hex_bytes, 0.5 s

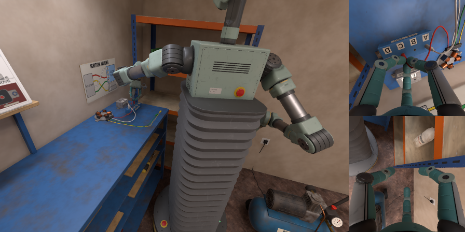R 519 590 906, -30 80 52, 68 -21 71, 59, tips 0 -38 146, 32 19 147, -32 19 147. L -272 495 1118, -15 97 -21, 2 -21 -98, 4, tips 0 9 147, 10 -5 145, -8 -4 146. Base. Camera 1427, 4 48 87, 100 -9 0

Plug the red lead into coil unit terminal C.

7F98088028008008009488008008008008008008008008008117E0834800800800FFF8007EC7F47F08117F48148097F6800800800
